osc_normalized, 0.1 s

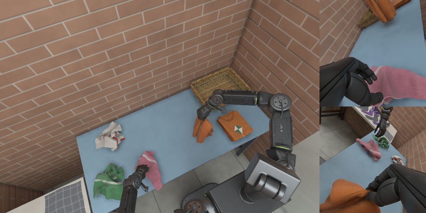R 505 -114 272, 0 -13 -99, 1 99 -13, 0, tips 11 33 104, 18 43 106, 2 41 107, -11 38 102, -23 40 92. L 390 356 143, 0 0 -100, -70 71 0, 26, tips 13 -20 104, 18 -58 105, 3 -59 105, -11 -59 102, -24 -60 92. Base. Camera 97 298 1328, 50 -16 -85, -42 -91 -7

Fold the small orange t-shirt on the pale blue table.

[0.000, 0.000, 0.000, 0.000, 0.000, 0.000, 1.00, 0.000, 0.000, 0.000, 0.000, 0.000, 0.000, 0.000, 0.000, 0.000, 0.000, 0.000, 0.000, 0.000, 0.000, 0.000, 0.000, 0.000, 0.000, 0.000, 0.000, 0.000, 0.35, 0.000, 0.000, 0.000, 0.000, 0.000, 0.000, 0.000, 0.000, 0.000, 0.000, 0.000, 0.000, 0.000, 0.000, 0.000, 0.000, 0.000, 0.000]
